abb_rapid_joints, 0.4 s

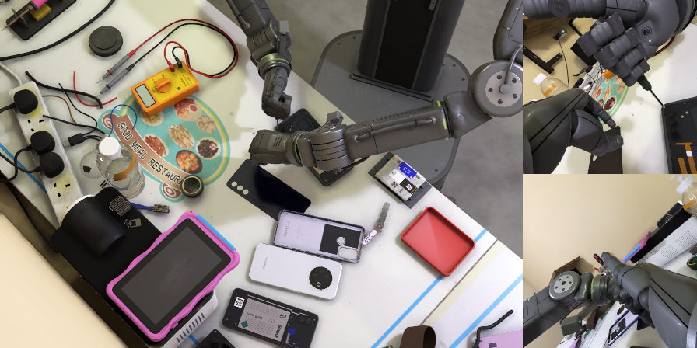R joints -2 50 -47 112 69 34 50, 425 -119 132, 40 91 9, 90 -41 14, 0, tips 58 78 67, 20 36 49, 5 35 43, -11 34 38, -24 31 41. L joints 60 3 -86 63 97 -39 -49, 484 -171 38, 0 -21 -98, 0 98 -21, 6, tips 12 -26 105, 13 -52 106, 5 -37 62, -9 -33 55, -18 -33 50. Torso joints 717. Base. Camera 1045 67 1380, -36 -16 -92, -34 94 -3
T_ROB_R: MoveAbsJ [-2.2,50.4,-47.3,112.1,69.4,34.0,50.2], vmax, fine, tool0;
T_ROB_R: g_MoveTo 0.0;
T_ROB_R: Set_thumb [58.5,77.8,67.2];
T_ROB_R: Set_index [19.5,36.1,49.1];
T_ROB_R: Set_middle [4.6,34.7,43.0];
T_ROB_R: Set_ring [-10.6,33.9,38.5];
T_ROB_R: Set_little [-23.7,30.8,40.6];
T_ROB_L: MoveAbsJ [59.7,2.9,-85.8,62.5,97.1,-38.7,-48.7], vmax, fine, tool0;
T_ROB_L: g_MoveTo 6.1;
T_ROB_L: Set_thumb [12.5,-25.8,104.7];
T_ROB_L: Set_index [12.9,-52.2,105.6];
T_ROB_L: Set_middle [5.4,-37.0,62.1];
T_ROB_L: Set_ring [-8.7,-33.5,55.4];
T_ROB_L: Set_little [-17.9,-32.6,50.0];
Set_torso [716.7];
Set_base [0.0,0.0,0.0];

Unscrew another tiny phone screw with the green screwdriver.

T_ROB_R: MoveAbsJ [15.6,59.2,-65.1,105.7,44.2,38.2,85.9], vmax, fine, tool0;
T_ROB_R: Set_thumb [54.1,80.6,67.1];
T_ROB_R: Set_index [19.7,38.3,46.4];
T_ROB_R: Set_middle [4.4,37.7,43.7];
T_ROB_R: Set_ring [-11.0,36.1,37.9];
T_ROB_R: Set_little [-23.9,31.9,39.5];
T_ROB_L: MoveAbsJ [59.8,2.9,-85.8,62.4,97.2,-38.8,-48.8], vmax, fine, tool0;
T_ROB_L: g_MoveTo 5.9;
T_ROB_L: Set_thumb [12.2,-25.7,104.7];
T_ROB_L: Set_index [12.6,-52.7,105.4];
T_ROB_L: Set_middle [5.3,-36.9,61.6];
T_ROB_L: Set_ring [-8.8,-33.5,55.5];
T_ROB_L: Set_little [-17.6,-32.6,49.7];
Set_base [0.0,-0.2,0.0];
